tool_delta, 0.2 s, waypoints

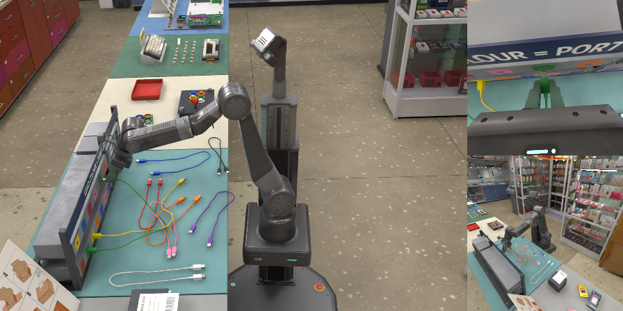R -483 1072 1526, -50 87 0, 0 0 100, 15. Base. Camera 1228, -2 54 84, 100 3 0

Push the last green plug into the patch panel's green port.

R506500503500500500485 B500500500
